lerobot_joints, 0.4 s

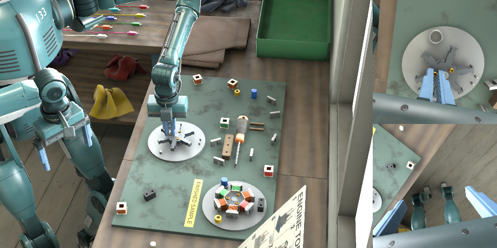R joints 101 31 -92 108 -80 90 -103, 408 -84 256, 0 0 -100, 0 -100 0, 110. L joints 93 64 -123 122 74 -63 -165, 347 274 56, 0 0 -100, 73 68 0, 8. Torso joints 391. Base. Camera 1441 -524 1301, -58 46 -67, 65 76 -5
{"right_j1.pos": 101.3, "right_j2.pos": 31.0, "right_j3.pos": -92.5, "right_j4.pos": 108.1, "right_j5.pos": -79.8, "right_j6.pos": 90.2, "right_j7.pos": -103.1, "right_grip.pos": 100, "left_j1.pos": 93.0, "left_j2.pos": 63.7, "left_j3.pos": -123.4, "left_j4.pos": 121.8, "left_j5.pos": 73.8, "left_j6.pos": -63.2, "left_j7.pos": -165.2, "left_grip.pos": 7, "t1.pos": 391.5, "forward.pos": 0.0, "left.pos": 0.0, "turn_left.pos": 0.0}

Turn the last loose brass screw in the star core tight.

{"right_j1.pos": 101.3, "right_j2.pos": 31.0, "right_j3.pos": -92.5, "right_j4.pos": 108.1, "right_j5.pos": -79.8, "right_j6.pos": 90.2, "right_j7.pos": -103.1, "right_grip.pos": 100, "left_j1.pos": 93.1, "left_j2.pos": 63.7, "left_j3.pos": -123.3, "left_j4.pos": 121.9, "left_j5.pos": 74.0, "left_j6.pos": -63.4, "left_j7.pos": -165.3, "left_grip.pos": 21, "t1.pos": 391.5, "forward.pos": 0.0, "left.pos": -0.1, "turn_left.pos": 0.0}
